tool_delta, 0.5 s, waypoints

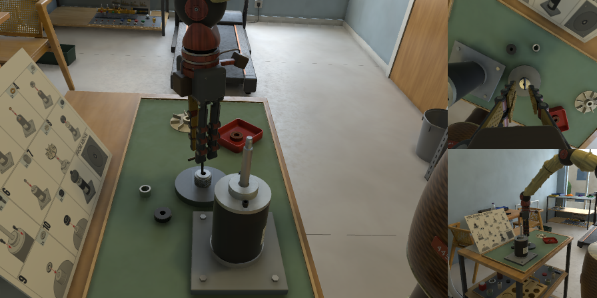R -18 438 630, 3 100 2, -55 0 84, 30. Base. Camera 568, 4 57 82, 100 -6 0

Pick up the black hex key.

R500505529499499500500 B500500500
